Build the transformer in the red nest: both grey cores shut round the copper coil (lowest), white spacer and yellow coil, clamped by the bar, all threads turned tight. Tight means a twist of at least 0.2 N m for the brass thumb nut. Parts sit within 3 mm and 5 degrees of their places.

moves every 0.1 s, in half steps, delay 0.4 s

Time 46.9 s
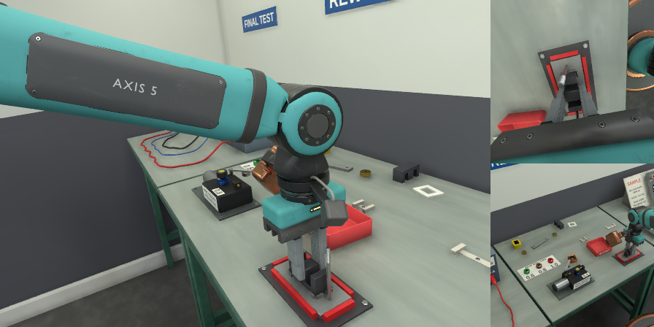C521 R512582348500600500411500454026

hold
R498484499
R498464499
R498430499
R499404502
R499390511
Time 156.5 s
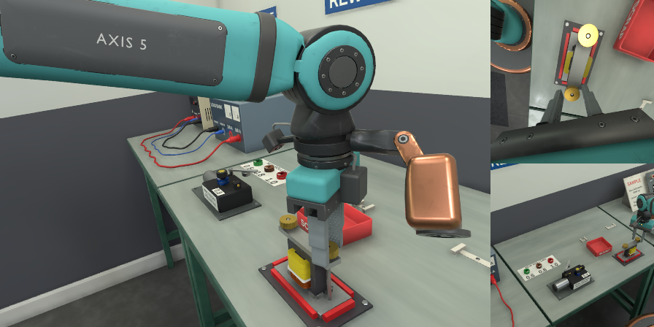C521 R518567338499600500551500586035

R498498499501362498500
R498498499500362500500
R498498499500364500500
R499498498500364500500
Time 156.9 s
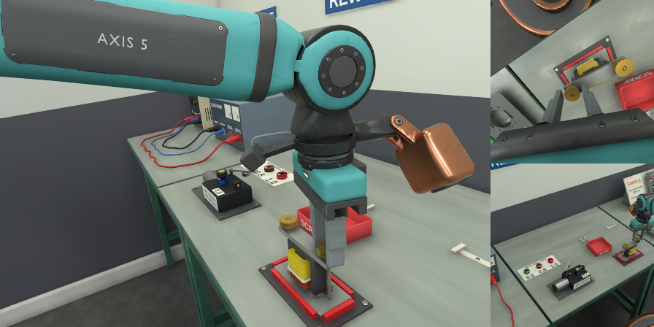C521 R518567338499600500473500596035

R499498498500362500500
R498498499500362500500
R498498500500362500500
R498498500500362502500
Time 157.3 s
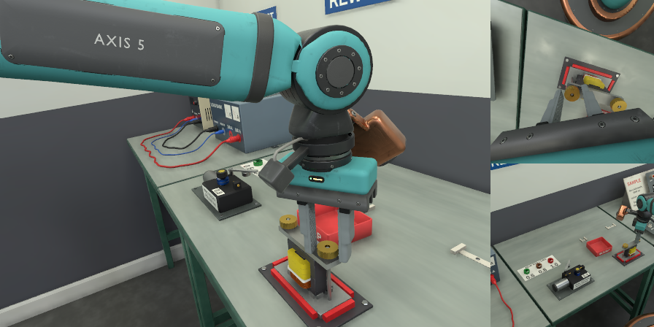C521 R518567338500600499412500547035

R500498500499362502500
R500498500499362502500
R499498499500362500500
R499498498500376500500
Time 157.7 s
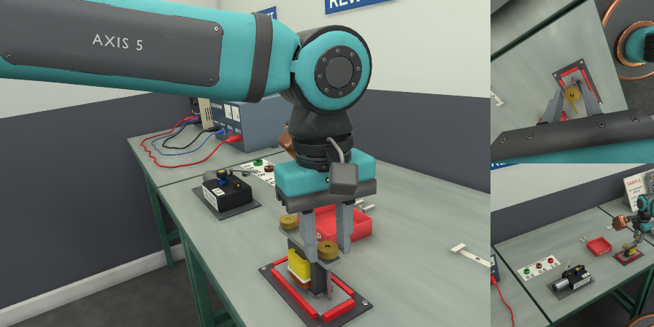C521 R518567338501600500405501468035

R497498499500400500500
R498498500500434500465
R498498500500464500500
hold
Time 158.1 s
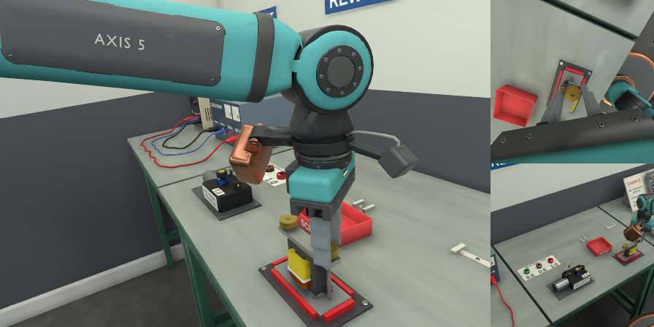C521 R518567338500600500458500409035

hold
hold
hold
R498498498500546500500
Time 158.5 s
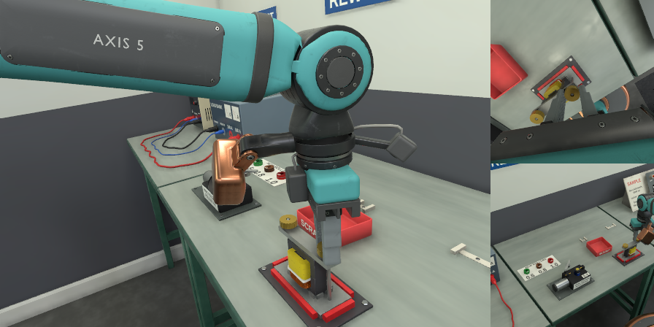C521 R518567338500600500504500400026

R498498498500590500500
R498498498500624500500
R498498498500634500500
R499498498500638500500
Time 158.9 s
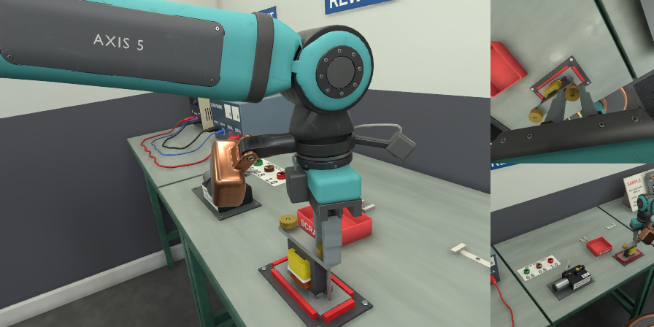C521 R518567338500600500505500400026

R499498498500638500500
R499498499500638500500
R498498499500638500500
R498498499500638500500
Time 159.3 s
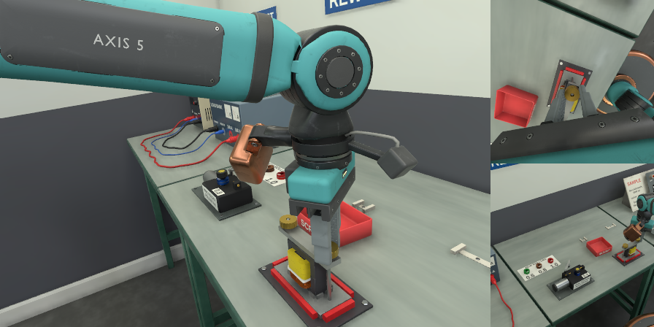C521 R518567338500600500440500420026

R498498500500638500500
R498498498500638500500
R498498498500638500500
R499498498500638500500
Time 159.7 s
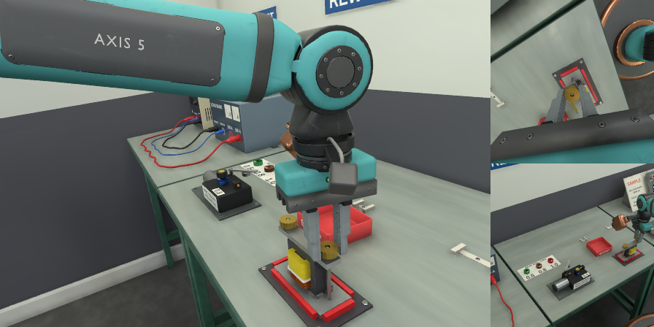C521 R518567338500600500401500489026

R499498498500638500500
R499498499500638500500
R498498499500638500500
R498498499500638500500
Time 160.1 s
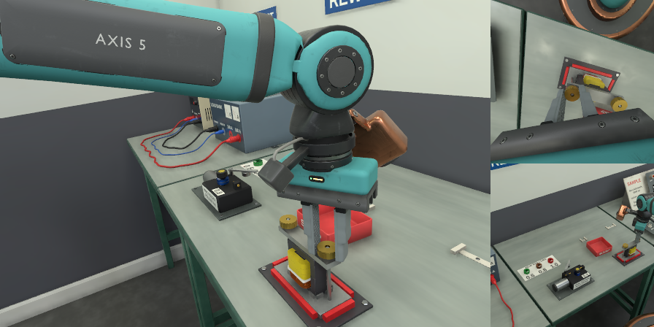C521 R518567338500600499424500565026

R498498500500638500500
R498498500500638500500
R498498499500638500500
R499498498500638500500
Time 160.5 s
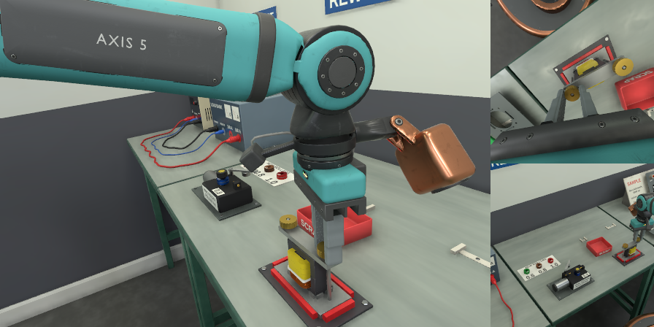C521 R518567338500600500495500600026

R499498498500638500500
R498498499500638500500
R498498499500638500500
R498498499500638500500
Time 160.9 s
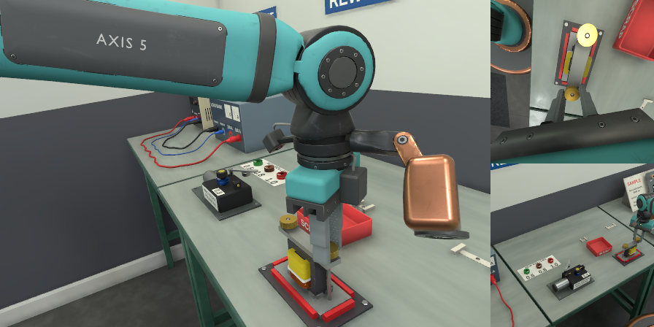C521 R518567338499600500569500573026

R498498500500638500500
R498498500500638500500
R499498498500638500500
R499498498500624500500
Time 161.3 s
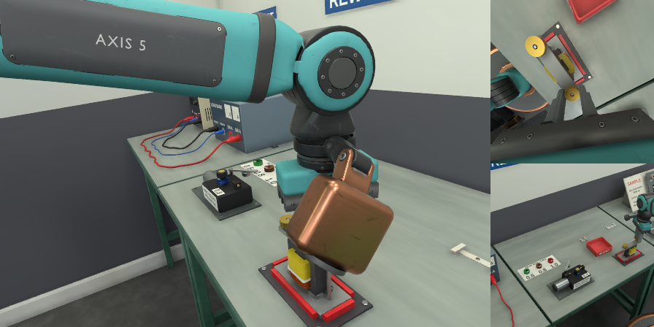C521 R518567338500600500600500500026

R499498498500600500500
R498498499500568500510
R498498499500536500509
hold
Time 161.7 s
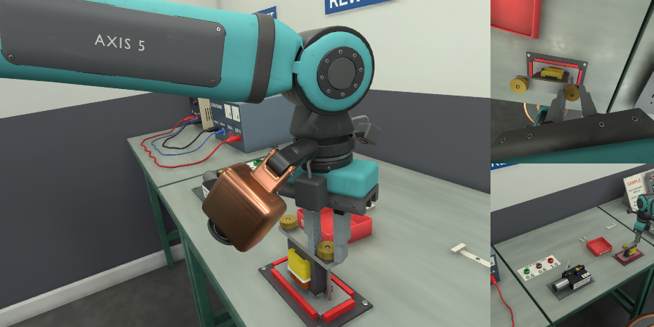C521 R518567338500600500569500427026

hold
hold
hold
R498498499500454500500
